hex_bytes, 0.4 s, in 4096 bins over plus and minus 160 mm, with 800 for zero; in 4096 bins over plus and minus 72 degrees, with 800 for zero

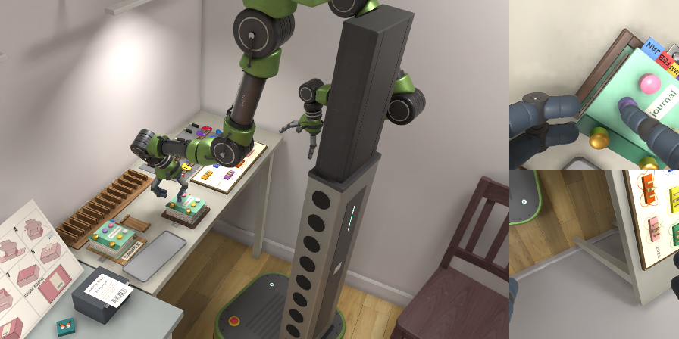R 244 990 1547, -32 91 26, -71 -41 57, 126, tips 0 -75 146, 12 74 147, -12 74 147. L -216 1109 1321, 3 100 1, 100 -3 9, 33, tips 0 31 144, 12 -18 131, -12 -18 130. Base. Camera 1179, 5 59 81, 100 -8 0

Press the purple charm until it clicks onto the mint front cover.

8008008008008008000008008008008008008008008008007FE8037E48047FF803B2E80081B821800800800800800800800800800
